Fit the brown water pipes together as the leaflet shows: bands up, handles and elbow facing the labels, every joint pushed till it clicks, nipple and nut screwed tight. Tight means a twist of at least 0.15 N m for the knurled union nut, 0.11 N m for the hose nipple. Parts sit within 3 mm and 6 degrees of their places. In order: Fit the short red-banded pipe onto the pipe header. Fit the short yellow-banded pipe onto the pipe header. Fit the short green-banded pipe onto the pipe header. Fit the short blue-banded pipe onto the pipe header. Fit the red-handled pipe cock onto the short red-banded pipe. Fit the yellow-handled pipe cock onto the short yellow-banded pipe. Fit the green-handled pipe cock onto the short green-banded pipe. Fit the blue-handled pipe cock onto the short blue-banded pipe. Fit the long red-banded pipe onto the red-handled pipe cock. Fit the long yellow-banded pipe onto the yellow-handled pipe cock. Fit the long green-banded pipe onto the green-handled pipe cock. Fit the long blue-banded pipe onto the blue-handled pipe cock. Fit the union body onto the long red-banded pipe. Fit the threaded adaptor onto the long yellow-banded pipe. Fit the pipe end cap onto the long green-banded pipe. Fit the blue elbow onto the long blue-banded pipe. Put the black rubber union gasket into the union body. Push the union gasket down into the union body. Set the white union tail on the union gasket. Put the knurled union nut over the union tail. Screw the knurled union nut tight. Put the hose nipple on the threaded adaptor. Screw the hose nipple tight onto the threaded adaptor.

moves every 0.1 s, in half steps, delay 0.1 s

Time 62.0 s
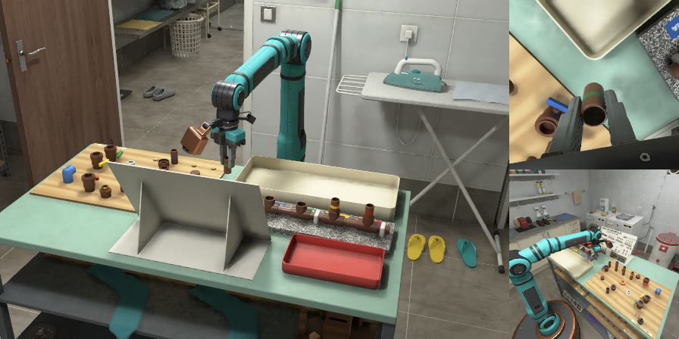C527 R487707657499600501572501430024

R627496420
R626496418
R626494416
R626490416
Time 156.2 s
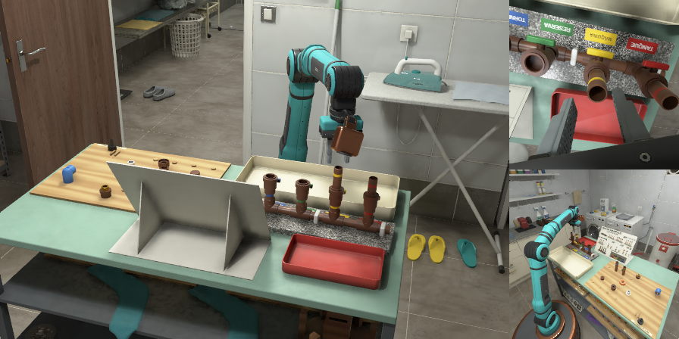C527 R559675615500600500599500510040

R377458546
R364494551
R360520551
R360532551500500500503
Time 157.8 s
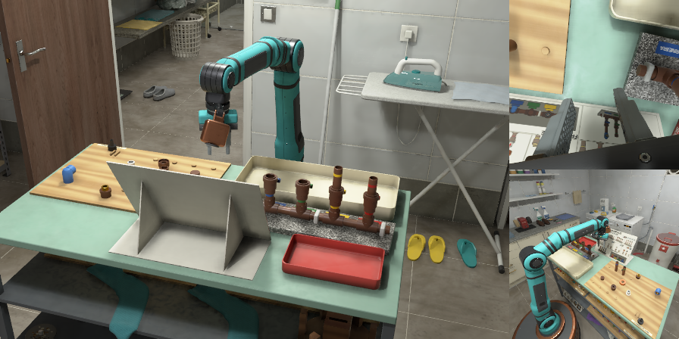C527 R471689644501600500600500510043

R356532548
R356530548
R357530550
R357530550
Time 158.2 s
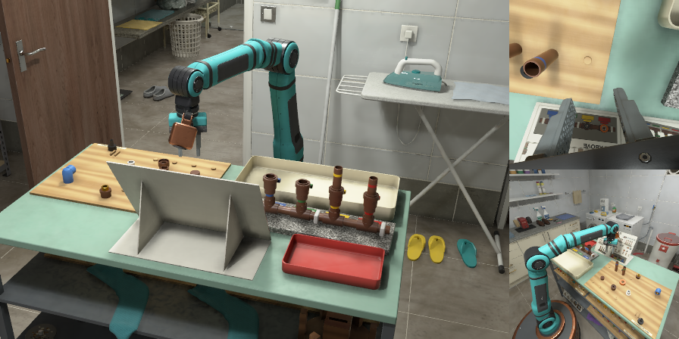C527 R448694651501600500600500510043

R357532550
R360534548
R367538547
R389542538
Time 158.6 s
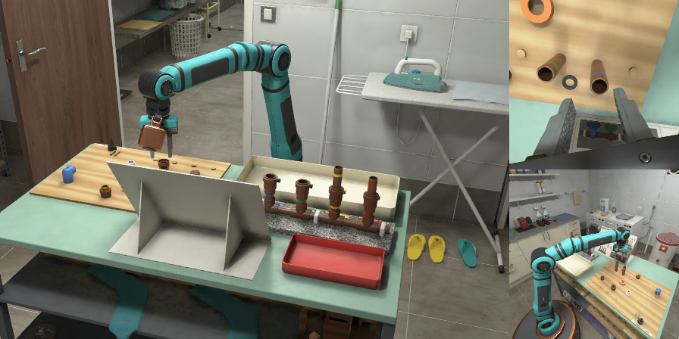C527 R425700658501600500600499510043

R420542528
R453536518
hold
hold
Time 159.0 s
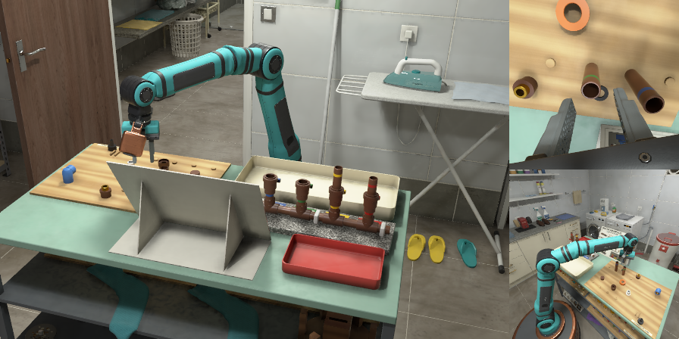C527 R415706662500600500600500510043

hold
hold
R501512502
R503528501
R503548501
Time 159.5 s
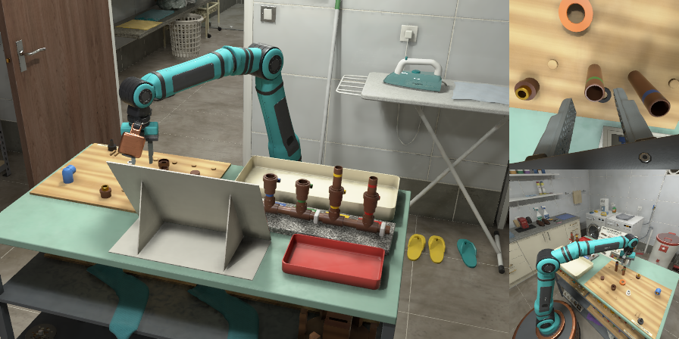C527 R414707662500600500600500510043

R503560501
R501558502
R501550502
R501530502
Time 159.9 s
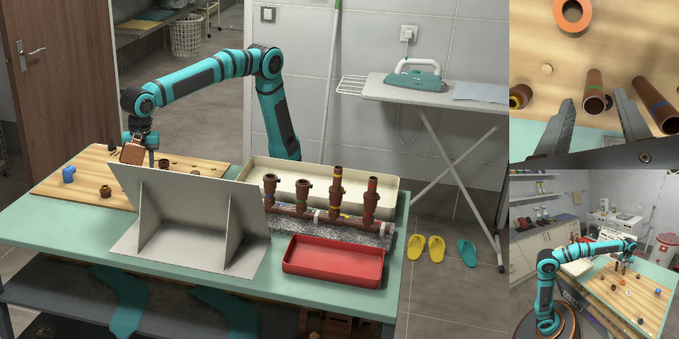C527 R414717662500600500600500510043

hold
hold
R501498502500500500460
R501498502500500500460
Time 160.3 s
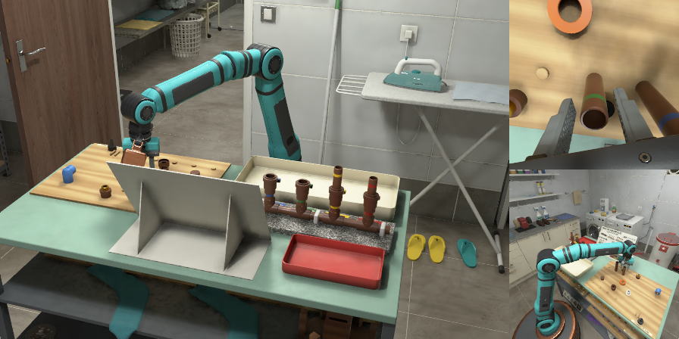C527 R414720662500600500600500510043

R501498502500500500460
hold
R501494502
R503480501
R506460503
